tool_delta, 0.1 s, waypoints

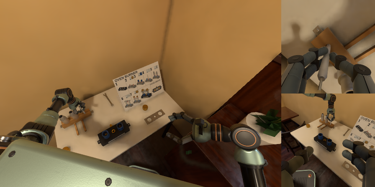R 133 482 184, -84 46 30, 29 -11 95, 56, tips 0 -37 146, 12 36 146, -12 35 147. L -461 793 433, 2 100 7, -20 8 -98, 0, tips 0 10 145, 12 -8 146, -12 -7 146. Base. Head 12 53. Camera 883, 0 80 60, 100 0 0

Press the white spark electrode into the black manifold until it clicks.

R500500500500499500501t500499500i500500500m500500500 L501498483500500500501t500494497i500503499m500504498 B500500500 E500500
